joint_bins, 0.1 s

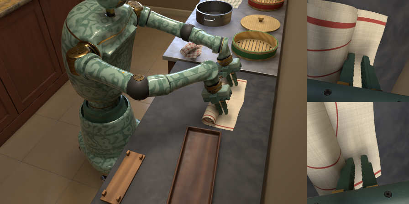R joints 107 19 -95 72 -134 86 -57, 712 -108 28, 40 -1 -91, 91 -1 40, 13. L joints 87 14 -59 71 79 -108 -10, 714 100 28, 41 -1 -91, 91 0 41, 13. Torso joints 166. Base. Camera 817 -1005 865, -33 67 -66, 92 40 -5

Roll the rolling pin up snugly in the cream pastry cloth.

130 134 127 147 129 139 134 31 126 136 126 149 145 112 149 31 128 128 128 128
